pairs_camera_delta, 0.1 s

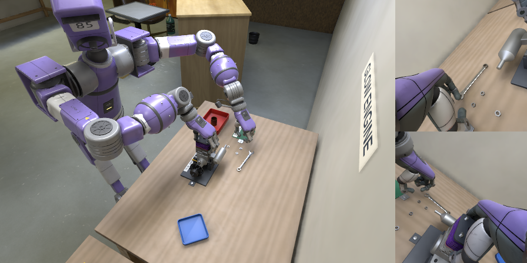R 30 51 940, 0 74 67, 88 31 -35, 50, tips 15 13 124, 21 78 125, 4 79 125, -12 79 122. L 200 34 1070, 1 74 68, -57 -55 61, 9, tips 17 -30 107, 18 -65 107, 6 -43 74, -10 -40 66. Base. Camera 796, -1 -74 -68

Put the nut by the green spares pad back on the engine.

R: position x=-1 y=+1 z=+1 rotation rx=-0.1 ry=+0.0 rz=+0.0 grip=+2 thumb thumb_x=+0 thumb_y=-1 thumb_z=+0 index index_x=+0 index_y=+1 index_z=+0 middle middle_x=+0 middle_y=+1 middle_z=+0 ring ring_x=+0 ring_y=+2 ring_z=+0 | L: position x=+0 y=-1 z=+0 grip=+1 thumb thumb_x=+0 thumb_y=+0 thumb_z=+0 index index_x=+0 index_y=+0 index_z=+0 middle middle_x=+0 middle_y=+0 middle_z=+0 ring ring_x=+1 ring_y=+0 ring_z=+0 | base forward=+0 left=+0 turn_left=+0.0
